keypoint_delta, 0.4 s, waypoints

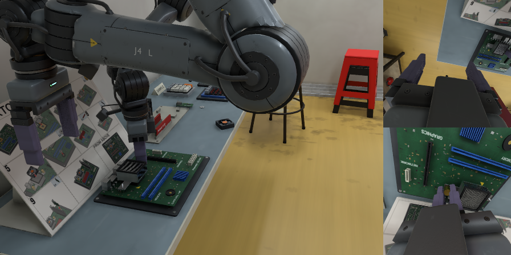R -161 499 882, 0 100 0, 14 0 -99, 15. L -252 285 570, 0 100 0, 27 0 96, 94. Base. Camera 550, -2 42 91, 100 5 0

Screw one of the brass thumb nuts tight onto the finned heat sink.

R501499499517500480480500520 L500500500
